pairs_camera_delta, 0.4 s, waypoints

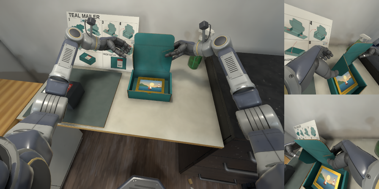R 123 -200 665, -86 38 34, -3 -71 71, 2, tips 17 35 123, 23 52 125, 6 52 125, -12 52 120, -27 50 109. L -81 -214 675, 82 52 26, -25 71 -66, 54, tips 15 -12 124, 21 -81 125, 4 -81 125, -12 -82 122, -27 -84 110. Base. Head 8 52. Camera 1474, 0 -61 -79

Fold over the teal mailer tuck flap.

R: position x=-1 y=+2 z=+2 rotation rx=-0.1 ry=+0.1 rz=-0.2 grip=-2 thumb thumb_x=+0 thumb_y=+27 thumb_z=-12 index index_x=-3 index_y=-12 index_z=-5 middle middle_x=-1 middle_y=-10 middle_z=-5 ring ring_x=+0 ring_y=-1 ring_z=+0 little little_x=+0 little_y=+0 little_z=+0 | L: position x=+0 y=-3 z=-4 rotation rx=+1.9 ry=-4.0 rz=+2.5 grip=+11 thumb thumb_x=+0 thumb_y=+8 thumb_z=+0 index index_x=+0 index_y=-8 index_z=+0 middle middle_x=+0 middle_y=-9 middle_z=+0 ring ring_x=+0 ring_y=-9 ring_z=+0 little little_x=+0 little_y=-9 little_z=-1 | base forward=+0 left=+0 turn_left=+0.0 | head pan=-0.1 tilt=+0.0
